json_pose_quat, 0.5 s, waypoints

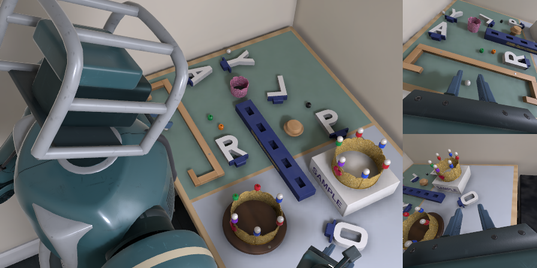R 438 -219 143, 71 38 -59, 46 -89 -1, 36. L 270 355 47, 79 7 -61, 9 -100 0, 33. Base. Camera -2 -488 1145, 25 55 -80, 90 -43 -1
{"right": {"position": [0.438, -0.219, 0.143], "rotation": [0.110, -0.867, -0.212, -0.437], "gripper": 0.036}, "left": {"position": [0.270, 0.355, 0.047], "rotation": [0.021, -0.897, -0.039, -0.439], "gripper": 0.033}, "base": [0.000, 0.000, 0.000]}

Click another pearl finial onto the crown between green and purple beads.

{"right": {"position": [0.438, -0.219, 0.142]}, "left": {"position": [0.271, 0.354, 0.017]}}
